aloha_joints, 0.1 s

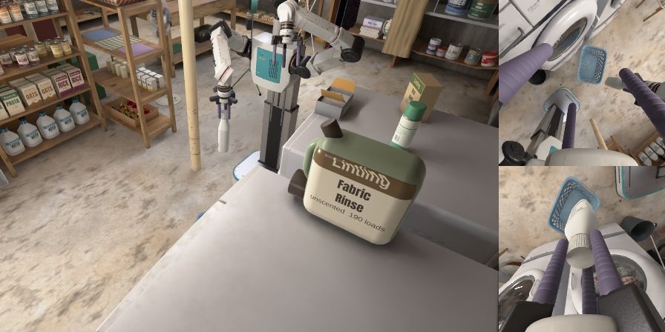R joints 124 -6 48 61 117 91 78, 673 79 1172, -1 -1 -100, -87 -50 1, 42. L joints 157 54 71 109 -16 -144 -12, 484 309 1469, 39 29 -87, 86 -46 23, 116. Torso joints 843. Camera 1839 1032 2111, -63 -42 -65, -59 81 5
[2.739, 0.949, 1.236, 1.908, -0.287, -2.509, -0.213, 1.00, 2.167, -0.096, 0.836, 1.057, 2.035, 1.591, 1.366, 0.36, 0.843]

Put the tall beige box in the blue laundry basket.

[2.775, 1.047, 1.247, 1.906, -0.336, -2.571, -0.273, 1.00, 2.094, -0.113, 0.800, 1.024, 2.042, 1.523, 1.374, 0.28, 0.843]
